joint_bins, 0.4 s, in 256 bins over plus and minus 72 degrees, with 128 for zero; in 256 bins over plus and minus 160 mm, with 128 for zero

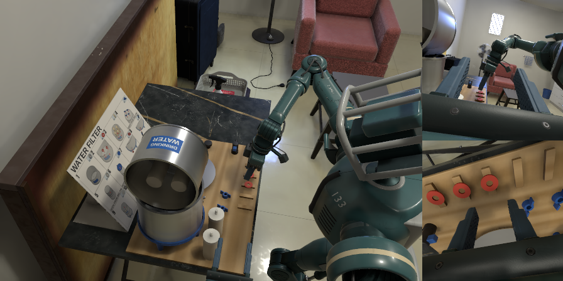R joints 114 66 -123 138 -104 70 -105, 351 -236 838, 22 2 -98, 2 100 2, 42. L joints 38 75 -63 116 14 59 -123, 350 157 985, 2 -94 35, -100 -2 0, 62. Torso joints 295. Base. Camera 333 682 1836, 12 -72 -69, -98 -20 3

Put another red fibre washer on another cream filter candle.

126 128 128 128 125 128 128 98 128 128 128 128 128 128 128 144 127 128 128 128
